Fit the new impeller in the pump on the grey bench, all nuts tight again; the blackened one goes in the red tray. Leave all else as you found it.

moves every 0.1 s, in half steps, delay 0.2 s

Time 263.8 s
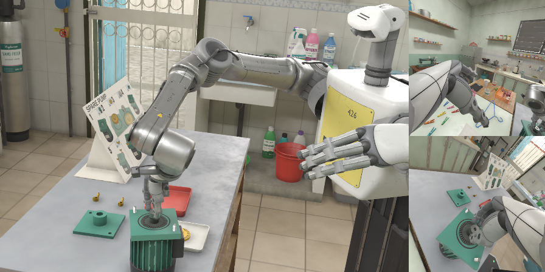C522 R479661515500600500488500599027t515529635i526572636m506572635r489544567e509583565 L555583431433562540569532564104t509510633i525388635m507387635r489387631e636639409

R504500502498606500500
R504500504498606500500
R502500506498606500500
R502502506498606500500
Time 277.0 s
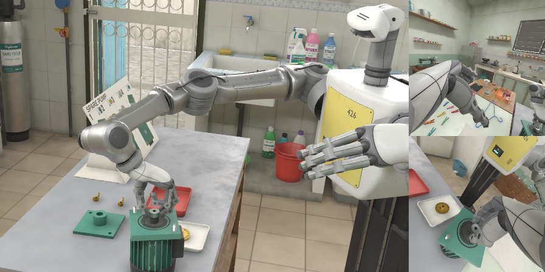C522 R479661515499600501600501503027t515529635i526572635m507572635r489543571e501599579 L555583431433562541569532564104t509510633i525388635m507387635r489387631e636639409

R502496502
hold
hold
hold
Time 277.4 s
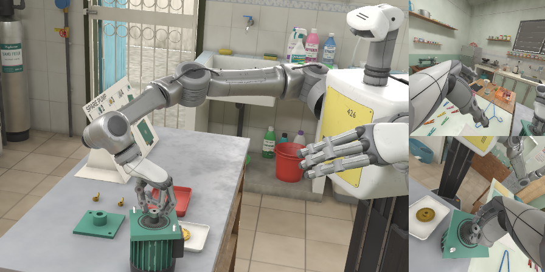C522 R479661515500600500598500479027t515529635i526572635m507572635r489543571e499599587 L555583431433562541569532564104t509510633i525388635m507387635r489387631e636640409

R502498506500498500500t500502499i500501500
R502498506500496500500t501506499i500497500m500496500
R502498502500492500500t501506500
R502498502500490500500i500496500m500496500
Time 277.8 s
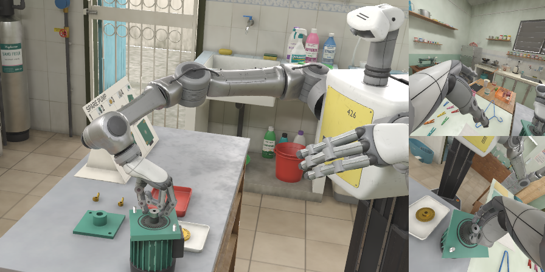C522 R479661516500600500598500480024t515531634i526572635m507571635r489543571e499599587 L555583432433562541569532564104t509510633i525388635m507387635r489387631e636639409

R502498502500488500500t500498500i500496500m500501500
R504498504500478500500
R502500504500446500500i499496501
R502500502500412502500t501506499i499499500m500497499
